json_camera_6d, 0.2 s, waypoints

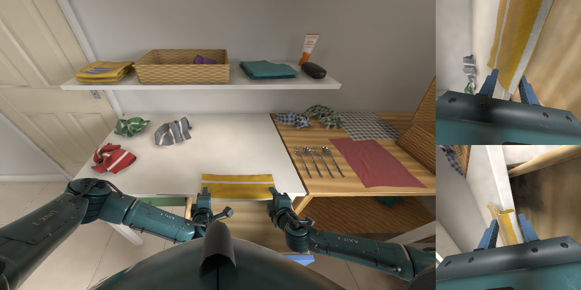R 219 207 633, 0 -22 97, 1 97 22, 42. L -49 206 632, -2 -23 97, 1 97 23, 42. Base. Head 0 43. Camera 1404, 0 -73 -68
{"right": {"position": [0.219, 0.207, 0.633], "rotation": [1.000, -0.008, 0.001, 0.007, 0.975, 0.224], "gripper": 0.042}, "left": {"position": [-0.049, 0.206, 0.632], "rotation": [1.000, -0.014, 0.017, 0.010, 0.972, 0.235], "gripper": 0.042}, "base": [0.000, 0.000, 0.000], "head": [0.000, 0.750]}

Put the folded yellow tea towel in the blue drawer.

{"right": {"position": [0.220, 0.206, 0.627], "rotation": [1.000, -0.008, -0.001, 0.008, 0.975, 0.222], "gripper": 0.034}, "left": {"position": [-0.049, 0.204, 0.627], "rotation": [1.000, -0.014, 0.018, 0.010, 0.973, 0.231], "gripper": 0.035}, "base": [0.000, 0.000, 0.000], "head": [0.002, 0.748]}
